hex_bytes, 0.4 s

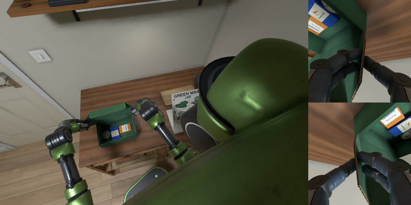R -124 746 429, -58 78 23, -41 -3 -91, 0, tips 0 -9 145, 12 5 145, -12 10 146. L -395 746 335, 30 77 56, -90 3 44, 0, tips 0 9 145, 12 -5 146, -12 -8 146. Base. Head -41 57. Camera 1710, 0 84 54, 100 0 0

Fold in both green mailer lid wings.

82290C843A7A67EBE0FF280080080080080080080080F8038326EE83C59068B42FFFF80080080080080A7F48007F2801800800800800800
